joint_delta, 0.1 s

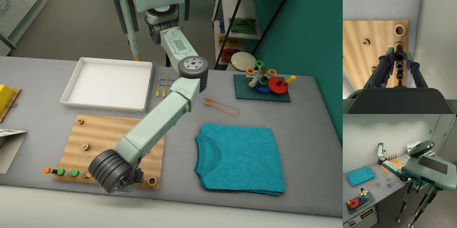R joints -5 103 90 63 78 95 56, 795 -293 114, 0 0 -100, 91 -42 0, 28. Torso joints 619. Base. Camera 875 -183 720, -42 14 -90, 33 95 0

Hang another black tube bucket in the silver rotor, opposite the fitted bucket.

R502503498497498505501472 B500500500
